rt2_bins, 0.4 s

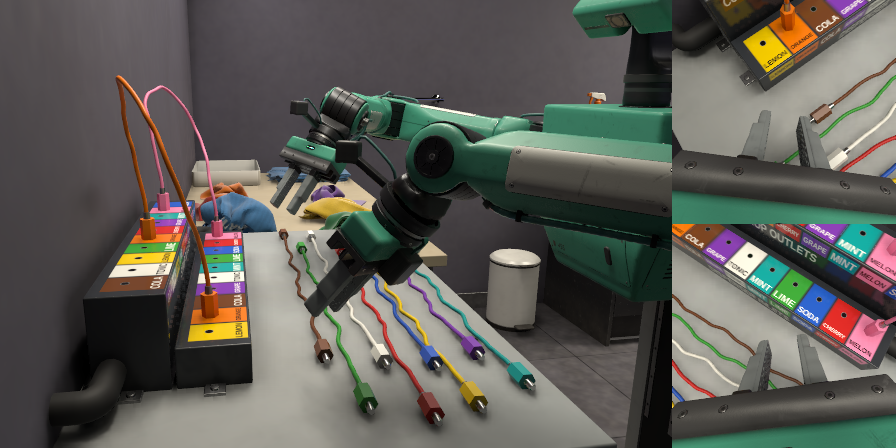R 645 -125 130, 57 33 -75, 66 -73 18, 29. L 633 279 100, 54 -32 -78, -68 -71 -18, 29. Base. Camera 727 880 335, -16 -96 -23, -99 17 0

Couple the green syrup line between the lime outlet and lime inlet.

0 113 79 104 65 174 160 187 116 147 119 188 172 95 187 128 128 128
